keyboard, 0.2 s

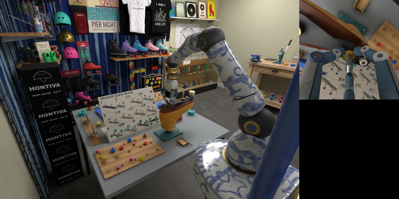R 133 416 918, 0 100 -1, -84 0 -54, 21, tips 0 -18 146, 17 10 146, -16 10 146. Base. Camera 1424, 0 40 92, 100 0 0

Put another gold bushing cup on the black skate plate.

> f2 x14 thumb 1 -6 4 index 6 3 3 middle -8 6 5
